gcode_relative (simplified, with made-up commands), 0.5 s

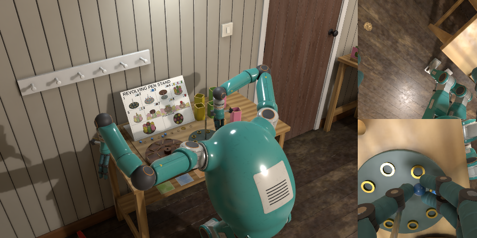R 345 -120 884, 0 1 -100, -95 31 0, 7, tips 0 -12 146, 12 11 147, -12 12 147. L 261 548 1009, 0 0 -100, 61 -79 0, 126, tips 0 75 145, 12 -74 147, -12 -74 147. Base. Camera -886 885 1998, 71 -43 -55, -54 -84 -3

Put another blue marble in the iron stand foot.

T1 G91 G1 X0.3 Y0.5 Z-39.8 A0.0 B0.0 C0.0 S0.0
